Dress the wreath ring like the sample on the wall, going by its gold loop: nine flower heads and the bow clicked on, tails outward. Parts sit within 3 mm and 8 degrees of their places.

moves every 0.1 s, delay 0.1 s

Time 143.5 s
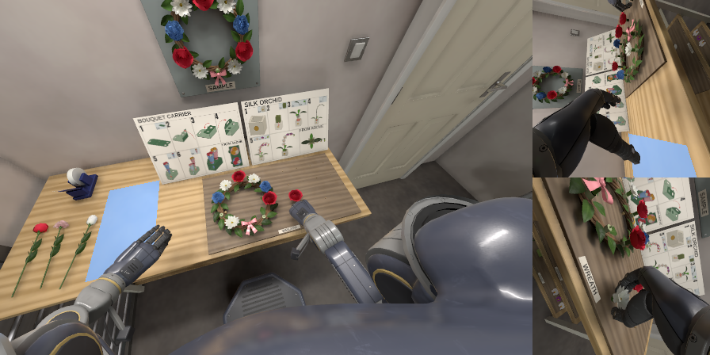C555 R536667321533590529435500576025t514526624i524567625m506566625r490541561l479540555e573618220 L411645285460573556426509434096t515512623i521394624m504394625r487393622l472396602e469622196 E485555

R463472500500496500500
R455476500500494500500
R451481500500493500500
R450485500500493500500
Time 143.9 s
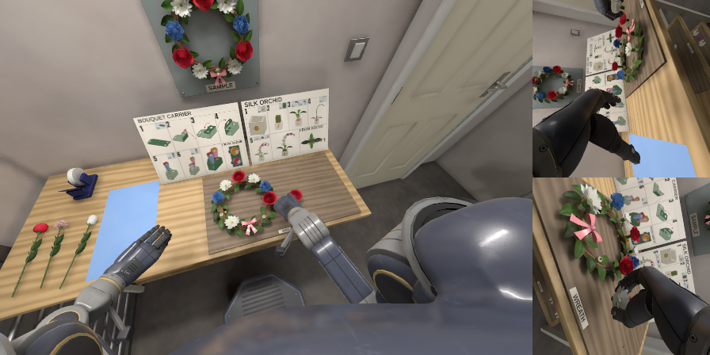C555 R519656321531590531429500570024t515527624i524567625m506565625r490541561l479540555e570623227 L411645285460573556426509434096t515512623i521394624m504394625r487393622l472396602e469622197 E485555

R454493500500494500500
R460503499500495501500
R472511499500497501500
R486516499500498500500
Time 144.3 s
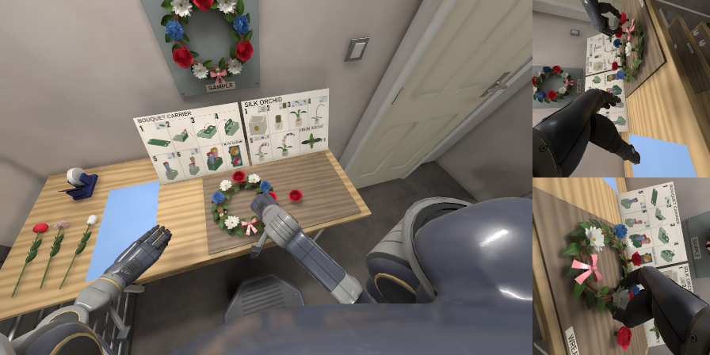C555 R500654321528590534423500564024t515527624i524567625m506565625r490541561l479540555e564630241 L411645285460573556426509434096t515512623i521394624m504394625r487393622l472396602e469622196 E485555

R496513499
R500506499
hold
hold
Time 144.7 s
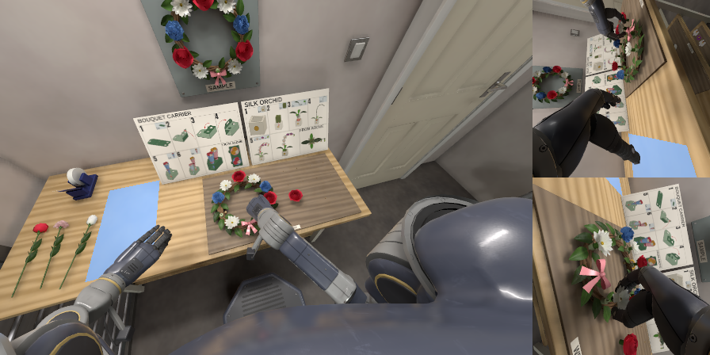C555 R497659321528590534423500563025t515526624i524567625m506565625r490541561l479540555e563631242 L411645285460573556426509434096t515512623i521394624m504394625r487393622l472396602e469622196 E485555

hold
R501503500499500497500
R503506501498500494500
hold
R501501500
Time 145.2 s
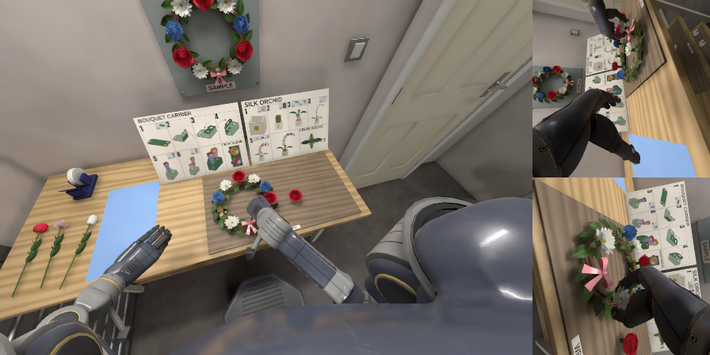C555 R498660321532589533423504563025t515526624i524567625m506565625r490541561l479540555e562631243 L411645285460573556426509434096t515512623i521394624m504394625r487393622l472396602e469622196 E485555

hold
hold
hold
R501499498
hold
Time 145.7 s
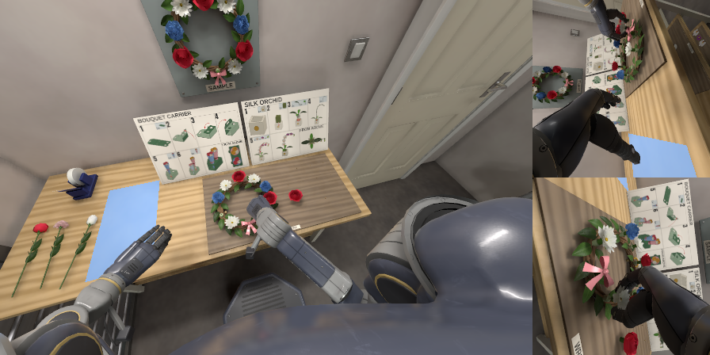C555 R498660321533589533423505563025t515526624i524567625m506565625r490541561l479540555e562631243 L411645285460573556426509434096t515512623i521394624m504394625r487393622l472396602e469622196 E485555

R500499498
R500499498
hold
hold
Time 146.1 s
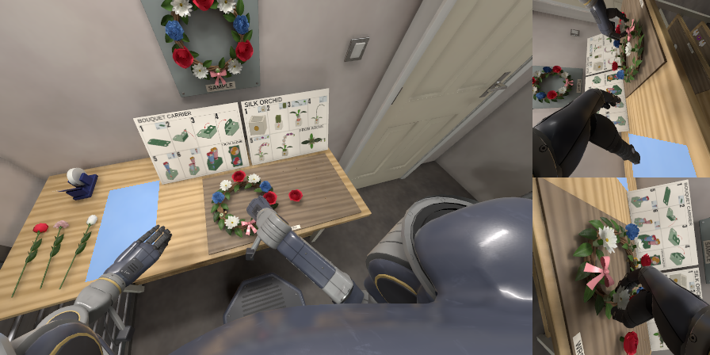C555 R498660321533589533423505563025t515526624i524567625m506565625r490541561l479540555e562631243 L411645285460573556426509434096t515512623i521394624m504394625r487393622l472396602e469622196 E485555

hold
R500501500
R500502500
hold
R501502499
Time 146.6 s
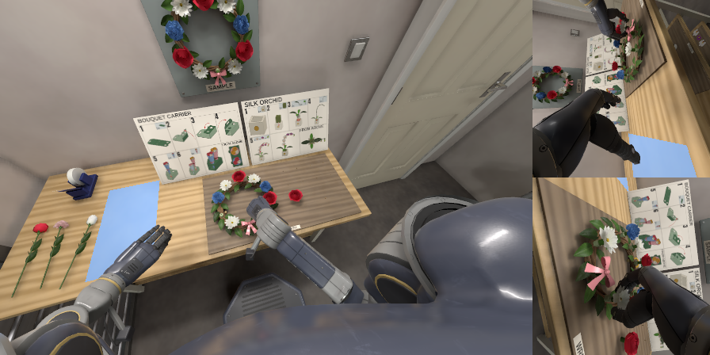C555 R498661321533589533423505563025t515526624i524567625m506565625r490541561l479540555e562631243 L411645285460573556426509434096t515512623i521394624m504394625r487393622l472396602e469622196 E485555

R501503499
hold
R500502500
R500503500
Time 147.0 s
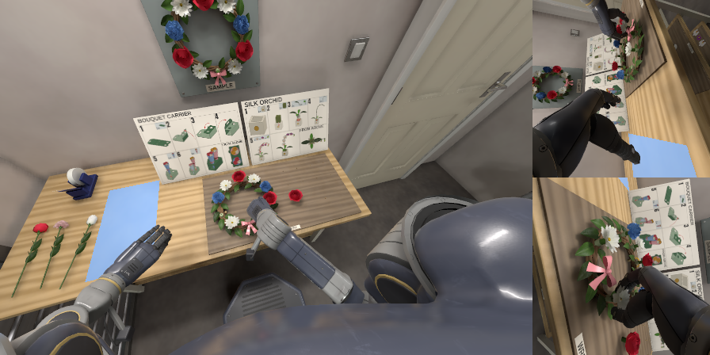C555 R498662321533589533423505563025t515526624i524567625m506565625r490541561l479540555e563631243 L411645285460573556426509434096t515512623i521394624m504394625r487393622l472396602e469622196 E485555

hold
Rt499502500
hold
hold
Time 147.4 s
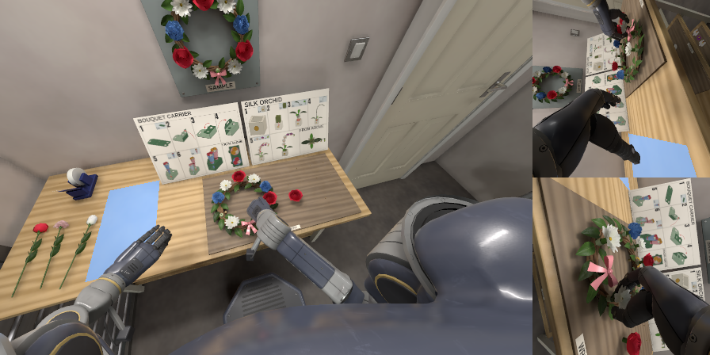C555 R498662321533589533423505563024t515527624i524566625m506564624r490541561l479540555e563631243 L411645285460573556426509434096t515512623i521394624m504394625r487393622l472396602e469622196 E485555

Rt500502500m500499500
Rt501500500m500499500
Rt501499500i500502500m500502500
Rt500497500i500503500m500503500
Rt500496500i500505500m500505500
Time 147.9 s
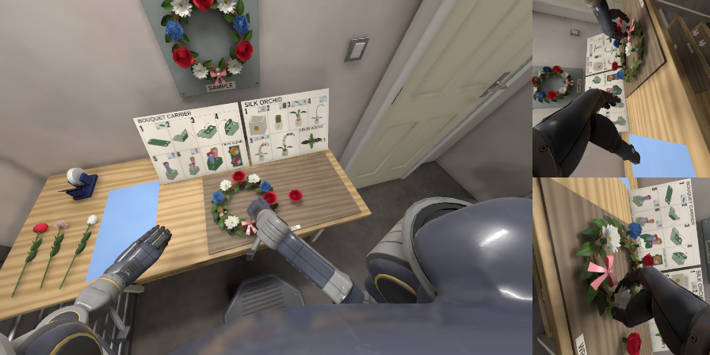C555 R498662321533589533423505563025t515526624i524567625m506565625r490541561l479540555e563631243 L411645285460573556426509434096t515512623i521394624m504394625r487393622l472396602e469622196 E485555

Rt500492500i500508500m500510500r500500501l500500501
Rt500484500i500516500m500517500r500500502l500500502
Rt500481500i500519500m500521500l500499503
Rr500500502
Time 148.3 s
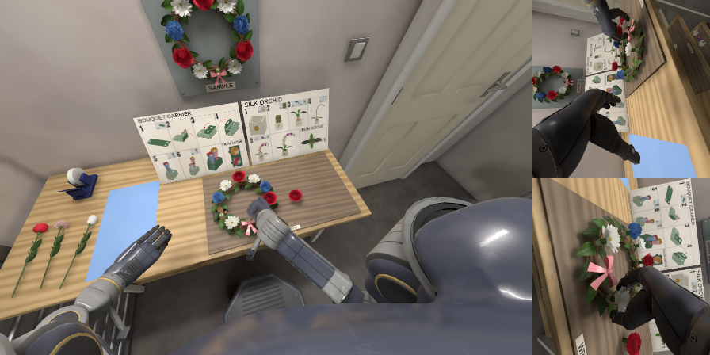C555 R498662321533589533423505563044t515517624i524577625m506576625r490541562l479540556e563631243 L411645285460573556426509434096t515512623i521394624m504394625r487393622l472396602e469622196 E485555

Rt500492500m500508500r500500502
Rl500500501
Ri500501500r500500502l500500501
Rr500499501
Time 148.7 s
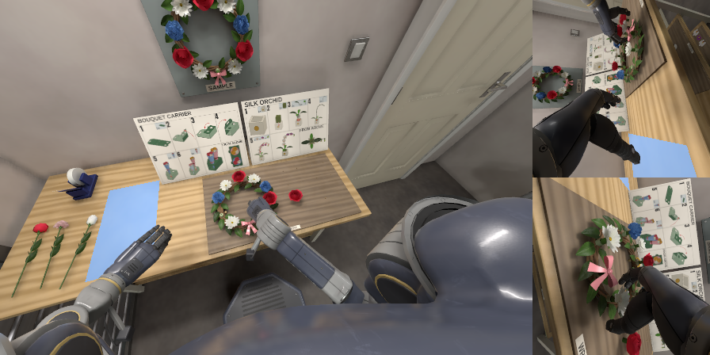C555 R498662321533589533423505563074t515502624i524591625m506591625r490541565l479539559e563631243 L411645285460573556426509434096t515512623i521394624m504394625r487393622l472396602e469622196 E485555

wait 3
R500489499
R500477500
R504468504500500499500
R511466509501500499500
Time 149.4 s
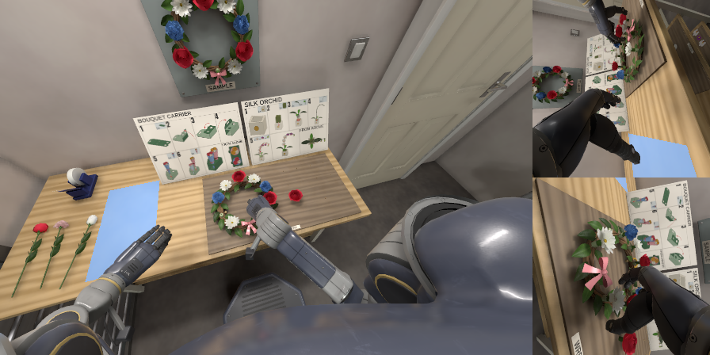C555 R498658321532589533423505563074t515502624i524591625m506591625r490540566l478539559e562631244 L411645285460573556426509434096t515512623i521394624m504394625r487393622l472396602e469622196 E485555

R523475517503500499500
R534488523504500498500
R540498525505500498500
R540503525505500499500
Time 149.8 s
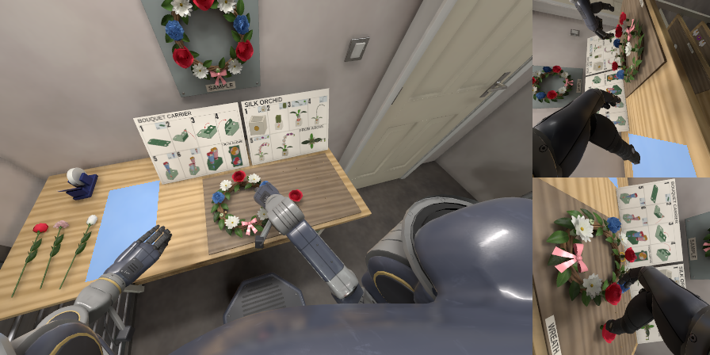C555 R508647328534587536423504563074t515502624i524591625m506591625r490540566l478539559e560632244 L411645285460573556426509434096t515512623i521394624m504394625r487393622l472396602e469622196 E485555

R539507524505500498500
R537510523505500498500
R532512520505500499500
R526514516504500499500
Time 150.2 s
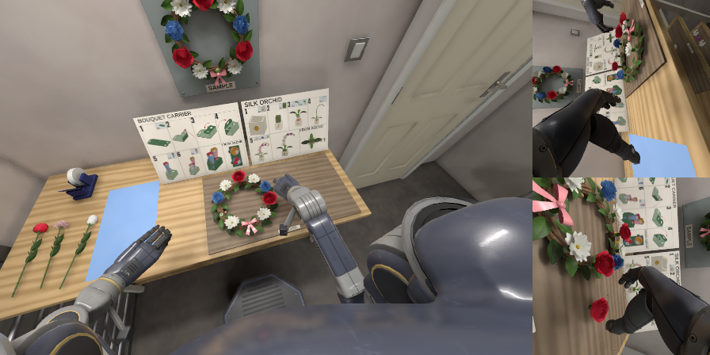C555 R524650339536583542423501564074t515502624i524591625m506591625r490540566l479539559e559630238 L411645285460573556426509434096t515512623i521394624m504394625r487393622l472396602e469622196 E485555

R517514511
R509513505
R504508502501500500500
hold
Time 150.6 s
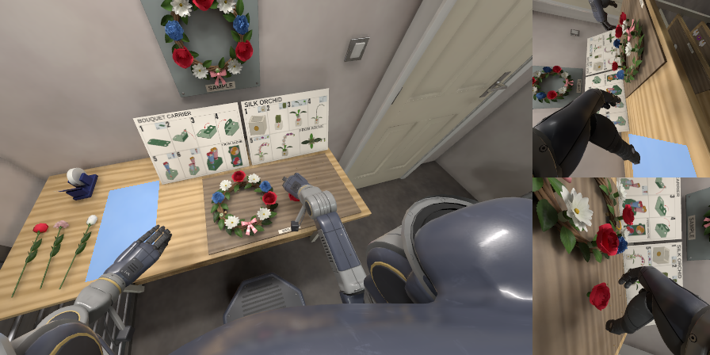C555 R532656345537581545423500563074t515502624i524591625m506591625r490540566l478539559e558630236 L411645285460573556426509434096t515512623i521394624m504394625r487393622l472396602e469622196 E485555

hold
hold
hold
R500509500494500504500
R501519501488500509500
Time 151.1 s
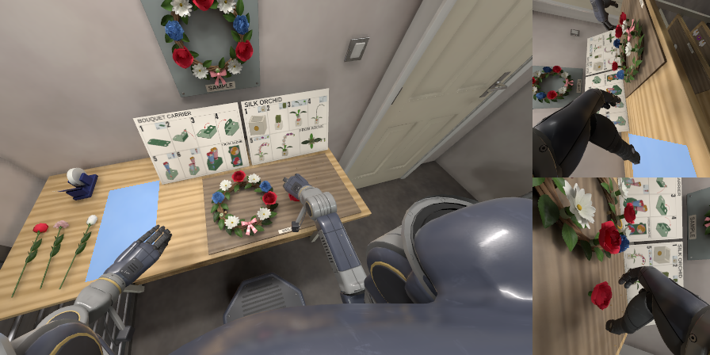C555 R533657345537581545423500564074t515502624i524591625m506591625r490540566l478539559e558630236 L411645285460573556426509434096t515512623i521394624m504394625r487393622l472396602e469622196 E485555

R501523502488500511500
R500524501490500509500
R500521500494500505500
R500516499498500502500
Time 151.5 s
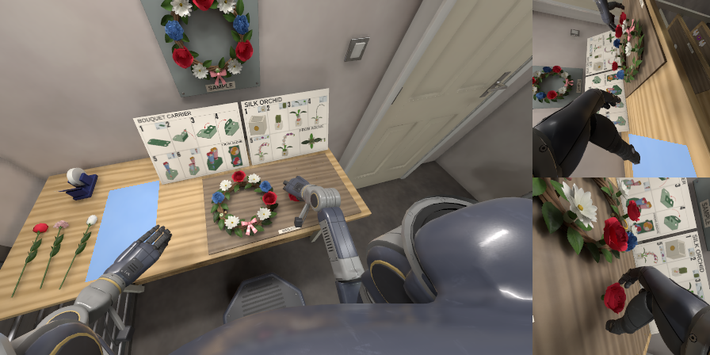C555 R532667345525592531423500564074t515502624i524591625m506591625r490540566l478539559e555631241 L411645285460573556426509434096t515512623i521394624m504394625r487393622l472396602e469622196 E485555

R500508499
hold
hold
Rt500504500i500494500m500496500
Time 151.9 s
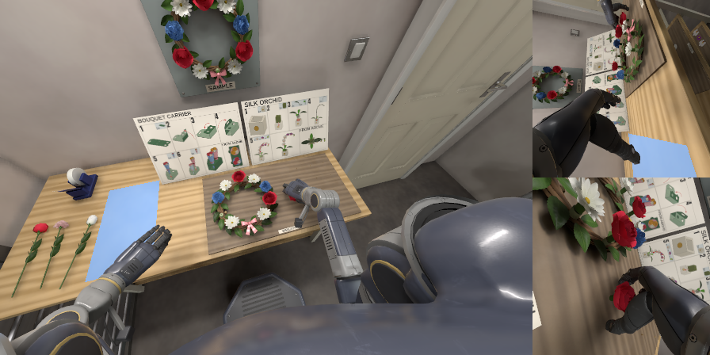C555 R532671345524593529423500564074t515502624i524591625m506591625r490540566l478539559e555632241 L411645285460573556426509434096t515512623i521394624m504394625r487393622l472396602e469622196 E485555

Rt500512500i500487500m500488500
Rt500512500i500487500m500488500
Rt500511500i500487500m500488500
Rt500510500i500488500m500488500
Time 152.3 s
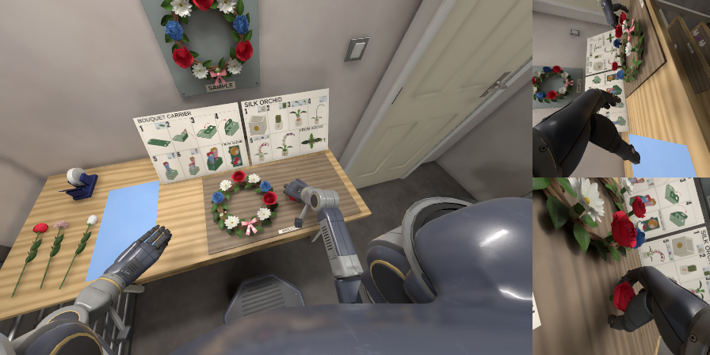C555 R532671345524593529423500564051t515513624i524578625m506580625r490540566l479539559e555632241 L411645285460573556426509434096t515512623i521394624m504394625r487393622l472396602e469622196 E485555

Rt500509500i500495500m500490500
Rt500508500i500496500m500495500
Rt500503500m500497500
Rt500499500i499500500m500500501
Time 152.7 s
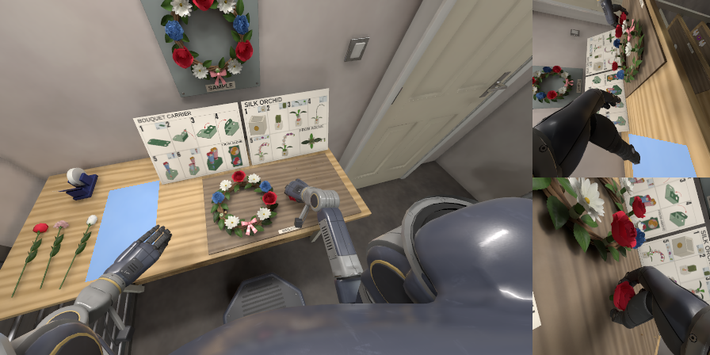C555 R532671345524593529423500564032t515523625i524570625m506569625r490540566l478539559e555632241 L411645285460573556426509434096t515512623i521394624m504394625r487393622l472396602e469622196 E485555

Rt500503499i499498500m500498500
Rr500500497l501500497
Rt500504499i500497500m500497499
Rr500500497
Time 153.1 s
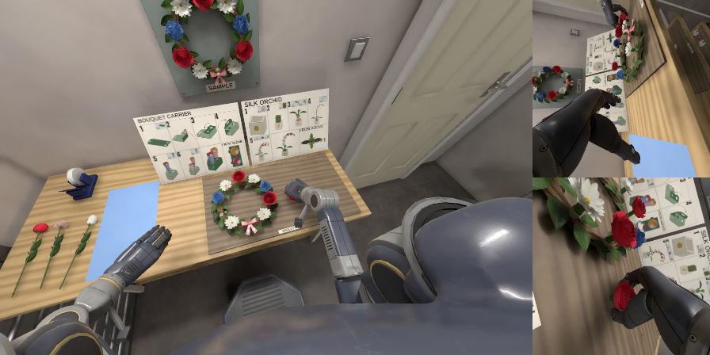C555 R532671345524593529423500564030t515524624i523570625m506568625r490540564l479539558e555632241 L411645285460573556426509434096t515512623i521394624m504394625r487393622l472396602e469622196 E485555

Ri500497500r499501498l500501498
Ri500497499
R500498499r500501499
R500490499
R499479499500499500500
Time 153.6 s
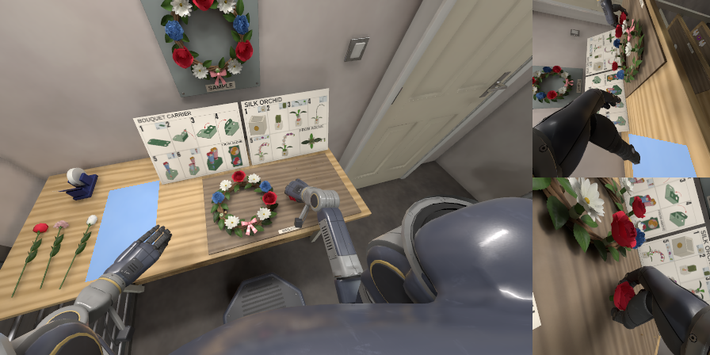C555 R532670345524593529423500564027t515525624i524568625m506566625r490541561l479540555e555632241 L411645285460573556426509434096t515512623i521394624m504394625r487393622l472396602e469622196 E485555

R496465498500497500500
R491457496500493500500
R479457494500491500500t501503500m500499500r500500499
R467463491499489500500t501504500i499498500l500500499
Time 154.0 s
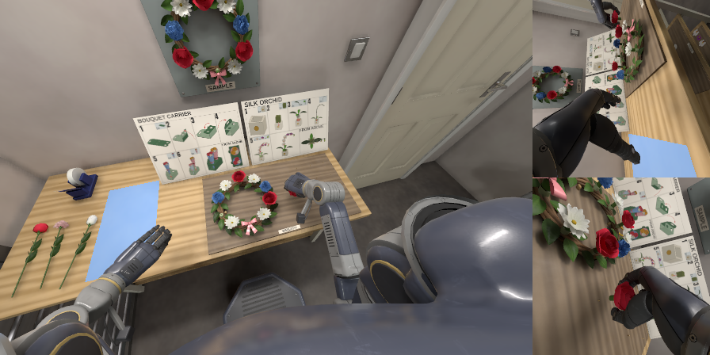C555 R530657344522593531419499559027t515525624i524568625m506566625r490541561l479540555e553632244 L411645285460573556426509434096t515512623i521394624m504394625r487393622l472396602e469622196 E485555

R457475488499488500500i499497500r499501498
R452487486500488500500m500499500
R449497485500487500500i500496500l500500499
R449503485500487500500
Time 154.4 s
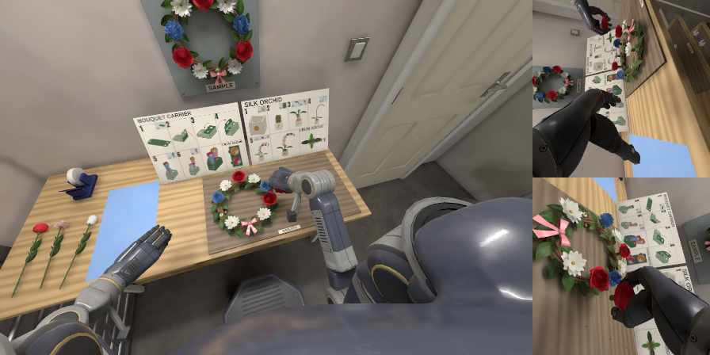C555 R512646340517593533410500544026t515526624i523568625m506565625r490542560l478540554e552634251 L411645285460573556426509434096t515512623i521394624m504394625r487393622l472396602e469622196 E485555

R449505485500487501500t500502500i500497500l501500500
R449506485500486501500t500501500i500498499r500500501l501500501
R449506485500486500500m500501500r500499502
R449507486500487500500t500501500l500500502
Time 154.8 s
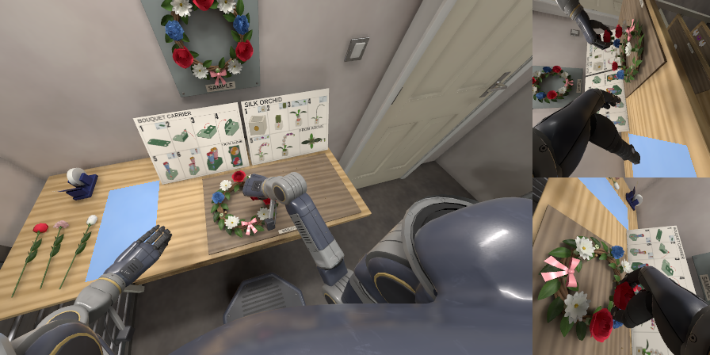C555 R486648333509593536403500522026t515525624i524568625m506565625r490542560l479540554e549634258 L411645285460573556426509434096t515512623i521394624m504394625r487393622l472396602e469622196 E485555

R449508486500488501500r500499502
R451509486500489501500i500499500l500499502
R458511487500491501500t500501500r500500502
R466513489500493501500
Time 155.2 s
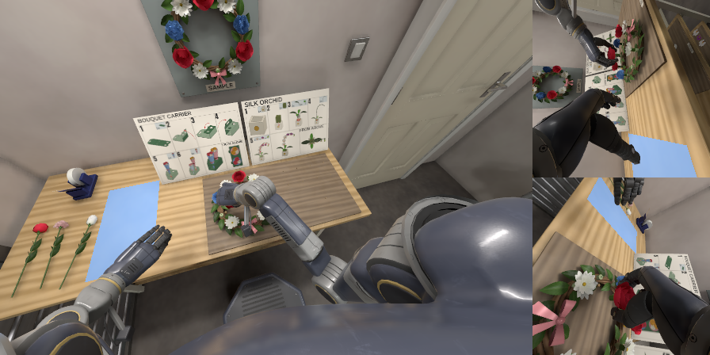C555 R467651327503593537400501507027t515525624i524567625m506566625r490541562l478540556e545634264 L411645285460573556426509434096t515512623i521394624m504394625r487393622l472396602e469622196 E485555

R479515493500495501500t500501500l501500501
R490514496t500501500r500500501
R496509498
Rt500501500
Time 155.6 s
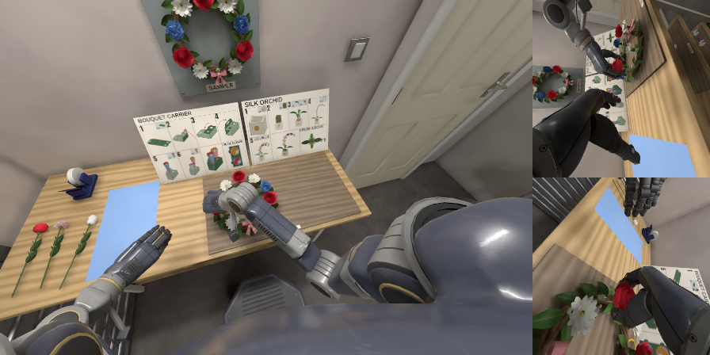C555 R456658324500593537400500499028t515524624i524568625m506566625r490541563l479539557e542633267 L412645285460573556426509434096t515512623i521394624m504394625r487393622l472396602e470622196 E485555

hold
hold
hold
R501499499500499500500
R502498499t501502500i499498500
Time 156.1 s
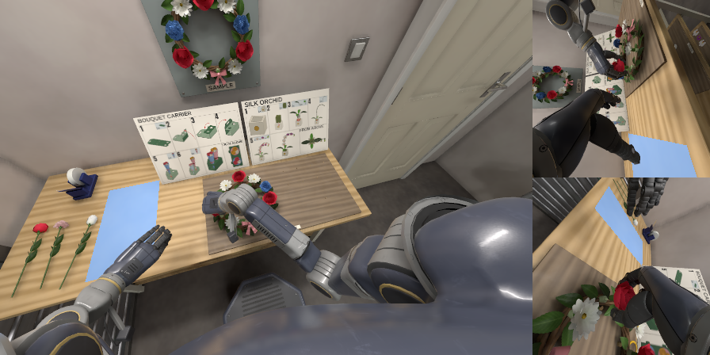C555 R455659324500593537400500499029t515523625i524569625m506566625r490541564l479539558e542634267 L411645285460573556426509434096t515512623i521394624m504394625r487393622l472396602e470622196 E485555

hold
Rt501503499
R501500499
hold
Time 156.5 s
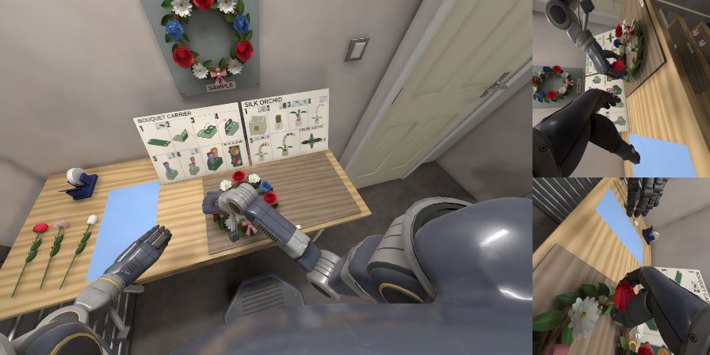C555 R456658324499593537400500498029t515523625i524569626m506566625r490541564l479539558e542634267 L411645285460573556426509434096t515512623i521394624m504394625r487393622l472396602e469622196 E485555

R501500499t500505499i500496499m500498499r500500499l500500499
R502502499t500507499i499495499r500500497l500500498
R502505499
Ri499495499r500500497l501501498
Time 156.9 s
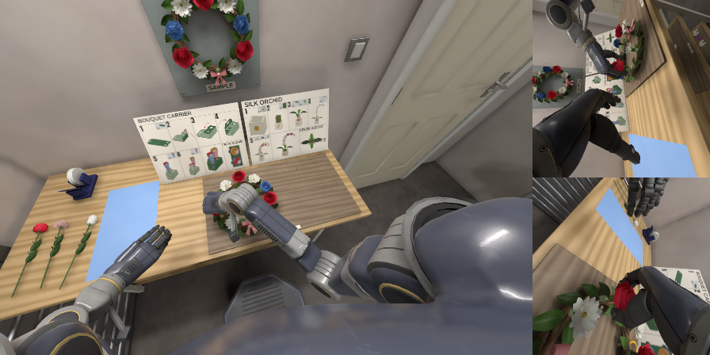C555 R456659324499593537400500498027t515525624i524568625m506565624r490541563l479539557e542634267 L411645285460573556426509434096t515512623i521394624m504394625r487393622l472396602e470622196 E485555

Rr500500497l501501498
hold
Rm500498500r500501498l500501498
hold
R501500499
R501501499
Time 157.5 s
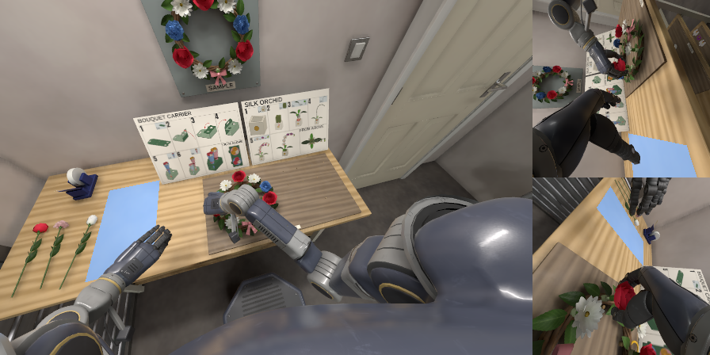C555 R456660324499593537400500499026t515525624i523568625m506565624r490542558l479541553e542634266 L411645285460573556426509434096t515512623i521394624m504394625r487393622l472396602e470622196 E485555

R501502499
R501503499
R501503500
R500502500
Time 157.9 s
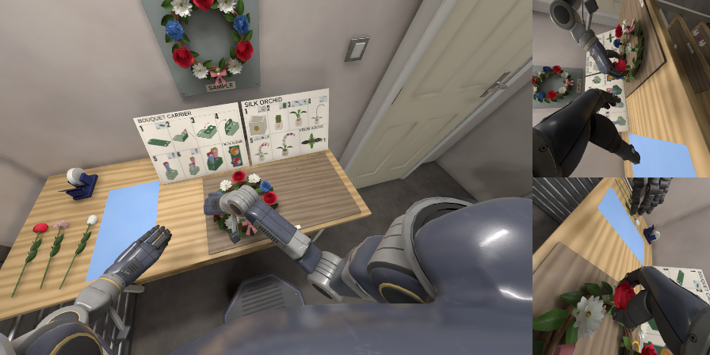C555 R456661324499593537400500499026t515525624i523568625m506564624r490542558l479541553e543634266 L411645285460573556426509434096t515512623i521394624m504394625r487393622l472396602e469622196 E485555

R500502499
R501502499
R501502499
hold
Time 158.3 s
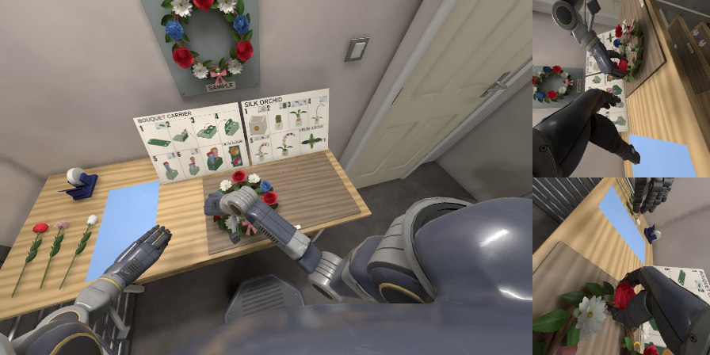C555 R456662324499593537400500499026t515525624i523568625m506564624r490542558l479541553e543634266 L411645285460573556426509434096t515512623i521394624m504394625r487393622l472396602e470622196 E485555

hold
Rt500503500i500498500m500499500
Rt501500500i500499500m500500501
Rt500499500i500501500m500502500
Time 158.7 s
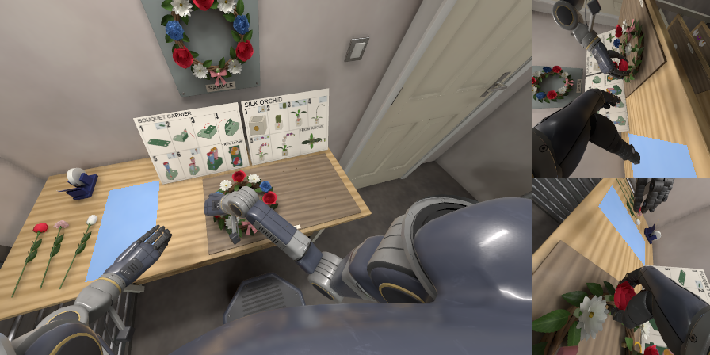C555 R456662324499593537400500499028t515524624i524569625m506565625r490542558l479541553e543634266 L411645285460573556426509434096t515512623i521394624m504394625r487393622l472396602e469622196 E485555

Rt500498500i500503500m500503500
Rt500497500i500504500m500504500
Rt500492500i500508500m500511500r500500502l500500502
Rt500484500i500515500m500519500
Rt500479500i500520500m500523500l501497503
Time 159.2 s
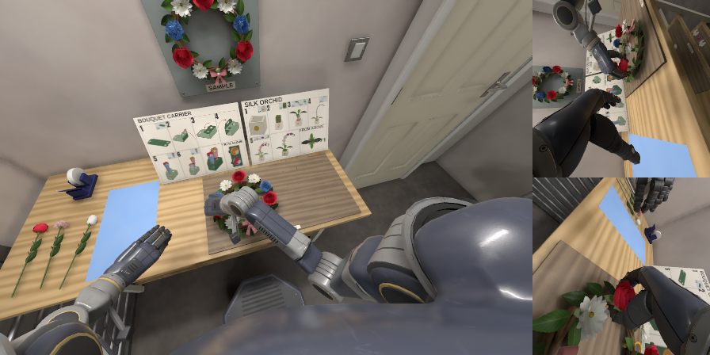C555 R456662324499593537400500499036t515520624i524573625m506570625r490542559l478541553e543634266 L411645285460573556426509434096t515512623i521394624m504394625r487393622l472396602e469622196 E485555

Rt500485500r500500502l501498503
Rl500499504
Rr500500502
Rr500500502l500500502
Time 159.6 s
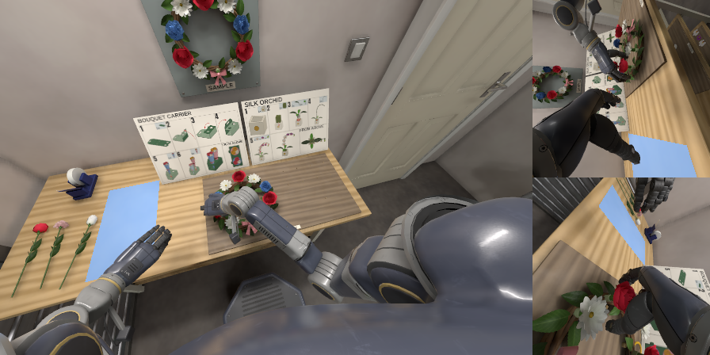C555 R456662324499593537400500499077t515501624i524593625m506593625r490542562l478539558e543634266 L411645285460573556426509434096t515512623i521394624m504394625r487393622l472396602e469622196 E485555

Rr500500502
Rr500500502l501500501
hold
Rr500499501
Rr500499501
R501492499
R501479499r500499501
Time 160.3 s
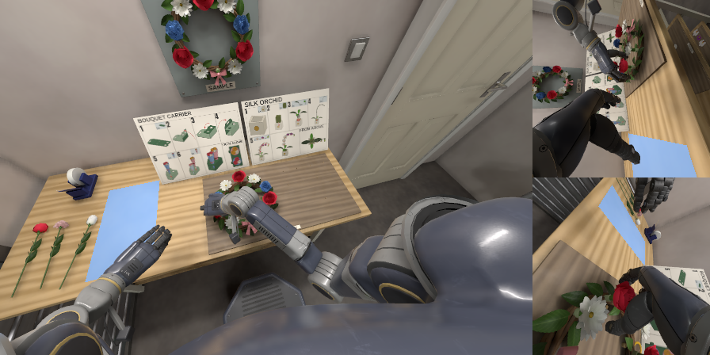C555 R456662324499593537400500499078t515500624i524593625m506593625r490541565l479539560e543634266 L411645285460573556426509434096t515512623i521394624m504394625r487393622l472396602e469622196 E485555

R501474500496501503500
R502478501489502506500r500500501
R502482502485502509500
R502484502484501510500e492498505
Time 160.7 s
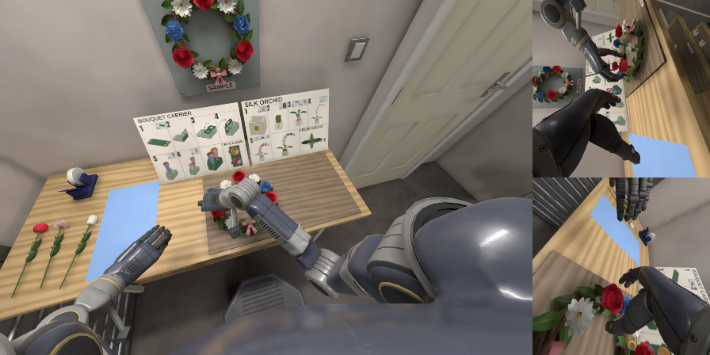C555 R456652324494596527400494501078t515500624i524593625m506593625r490540566l479539560e540633269 L411645285460573556426509434096t515512623i521394624m504394625r487393622l472396602e470622196 E485555

R502486500484501510500
R502488497484502510500
R503492497488502507500
R502496498494501503500
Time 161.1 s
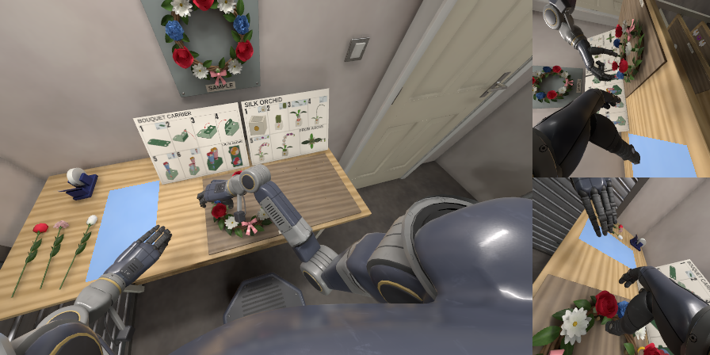C555 R456647323481598506402481505078t515500624i524593625m506593625r490540566l479539560e539633270 L411645285460573556426509434096t515512623i521394624m504394625r487393622l472396602e470622196 E485555

R501498499499500501500
R500499499
hold
Rt505502501i500503499m500501500
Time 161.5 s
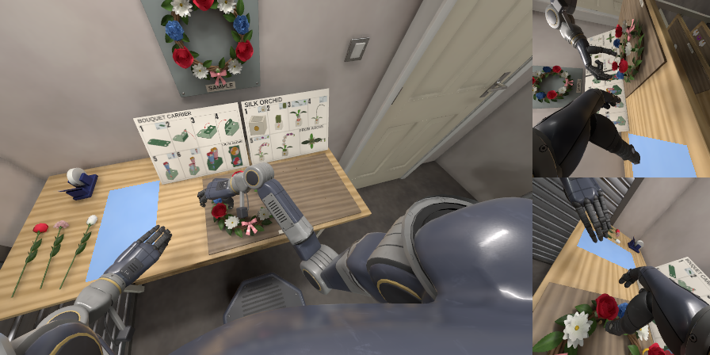C555 R456646323478598502403478507078t515500624i524593625m506593625r490540566l479539560e538633270 L411645285460573556426509434096t515512623i521394624m504394625r487393622l472396602e470621196 E485555

Rt532521500i501515496m500511501r500499505l500500501
Rt554548487i502528490m499530497r498507532l499500514
Rt551571468i503542477m499544489r494547553l492520539
Rt517578454i502533477m498545478r491592534l481563537
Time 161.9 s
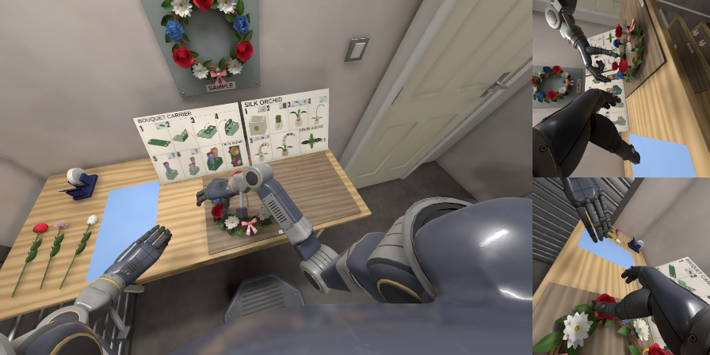C555 R456646323478598502403478507065t570543613i526623615m506623623r488548601l479540578e538633270 L411645285460573556426509434096t515512623i521394624m504394625r487393622l472396602e469622196 E485555

Rt487561461i501520483m499529480r493590503l481577513
Ri500508492m499514488r499555482l485559489
Rt490510494i499500501m500503497l495523487
Rt496494506i493477519m499483512r502495503
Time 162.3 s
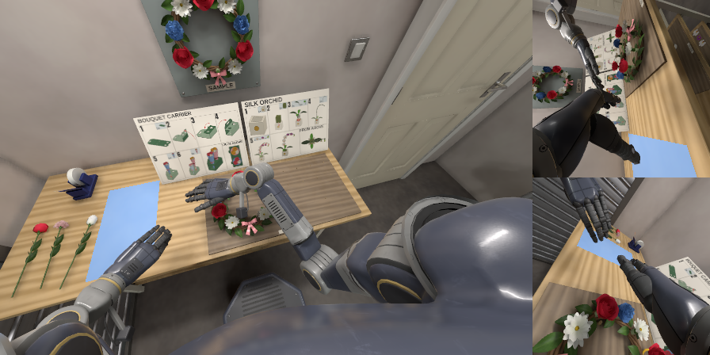C555 R456646323478598502403478507030t559602575i527643598m505652603r482638604l458617591e538633270 L411645285460573556426509434096t515512623i521394624m504394625r487393622l472396602e470622196 E485555

Rt494479512i490445530m499429520r503457516l503480511
Rt484466512i492420523m501400488r506414497l512443509
Rt473457502i497431508m502417460r506416461l519426479
Rt472461496i500459498m503462456r504449451l515445459
